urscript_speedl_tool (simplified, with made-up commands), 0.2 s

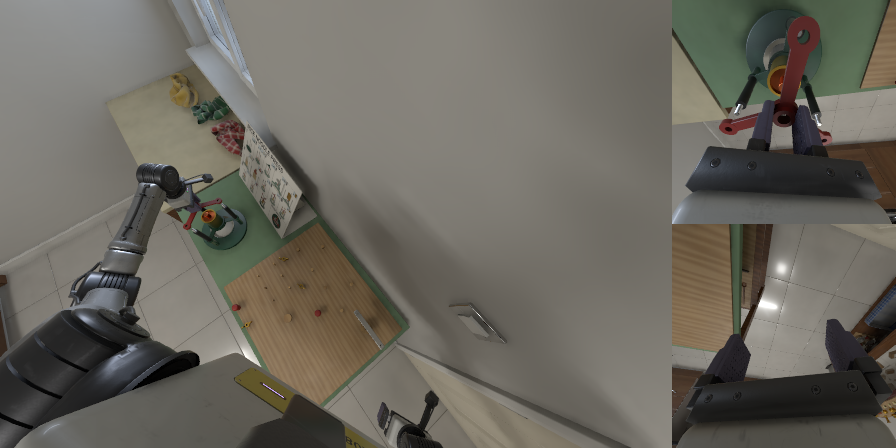R 172 758 -269, 0 100 0, 89 0 -46, 94. L -506 715 363, -1 100 -1, 32 0 -95, 26. Base. Head 27 68. Camera 960, 0 93 38, 100 0 0

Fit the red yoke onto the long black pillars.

right: speedl(in_tool([0.000, 0.000, 0.000, 0.00, 0.00, 0.00]), a=5)
right: rq_move(0)
left: speedl(in_tool([0.000, 0.000, 0.000, 0.00, 0.00, -0.02]), a=5)
left: rq_move(211)
set_base([0.000, 0.000, 0.00])
set_head([0.00, 0.00])
